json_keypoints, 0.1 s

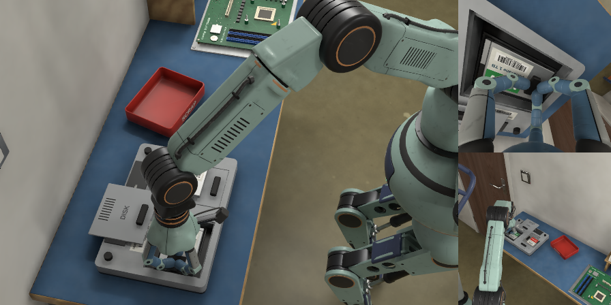R 422 435 20, -1 10 -99, -6 99 10, 11, tips 0 -17 132, 8 9 130, -7 9 130. Base. Camera 182 904 1052, 17 -58 -80, -96 -27 0
{"arm": {"points": [422.7, 423.2, 139.0, 422.7, 420.1, 18.1, 420.9, 450.5, 21.2], "thumb": [0.0, -16.9, 132.4], "index": [7.6, 8.8, 130.4], "middle": [-7.1, 8.9, 130.4]}, "base": [0.0, 0.0, 0.000]}

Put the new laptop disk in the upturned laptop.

{"arm": {"points": [422.7, 423.2, 139.0, 422.7, 419.0, 17.9, 420.7, 451.7, 21.3], "thumb": [0.0, -18.9, 132.4], "index": [9.6, 9.8, 130.4], "middle": [-9.1, 9.9, 130.4]}}
